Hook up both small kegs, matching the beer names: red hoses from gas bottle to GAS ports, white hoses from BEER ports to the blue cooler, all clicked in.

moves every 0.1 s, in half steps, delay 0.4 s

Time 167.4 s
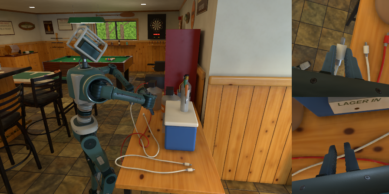C521 R518666592541591502506500400021e507605517 L469667650505588547600500491018e421588675

R508486593500438500500 L484502488
R503492587503438500500 L482502487497500500500e500494500
R494502578503438500500 L481504488e500494500
R484512568503438500500 L484502488e496504502
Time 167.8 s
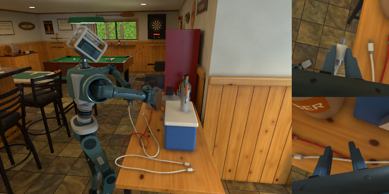C521 R521662613534592519549500413033e507601529 L466668648505589546600500490018e420589676

R470528553502438497500 L484502488497500500500e497506500
R458544539504440498500 L484502488
R440568517504440498500 L482504487
R428580503506442499500 L484500488
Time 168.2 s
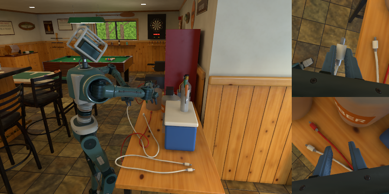C521 R522660632522592532582500443033e503601540 L462668645505589545600500491018e420588676

R417592491506442499500e488550486 L481502488499500502500
R420586487506448499500 L483502490497500500500
R450554490504468501500 L489502494
R481520496502488501500 L497502498
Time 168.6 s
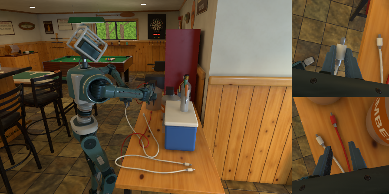C521 R515667640508591540598500478033e500607545 L459669643505590544600500490018e419589676

hold
hold
hold
hold
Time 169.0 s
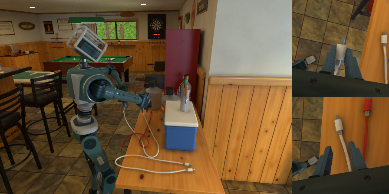C521 R498686638492590543598500519033e497616542 L455669641504590543600500491018e418590677

R498518519500502500500
R498536536500504500500
R495546544500506500500
R495544544501506498500
R496540539501506498500
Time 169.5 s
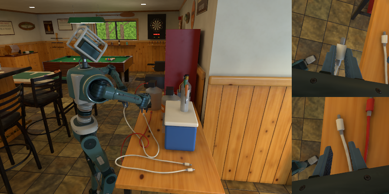C521 R498686638491590543598500520033e497616542 L455670641504590543600500491018e418590677

R496534532500506500500
R498524523
R498514513
R500506507
